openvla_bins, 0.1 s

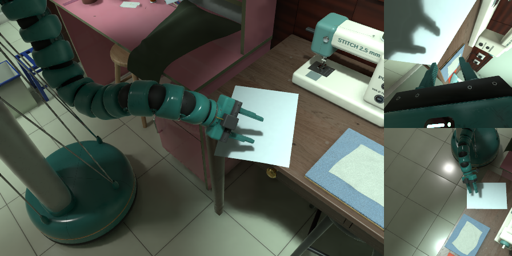R 165 3 843, 88 28 38, 36 -92 -14, 53. Camera 1488, -9 -66 -75

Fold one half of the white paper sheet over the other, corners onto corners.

125 138 123 139 132 120 119
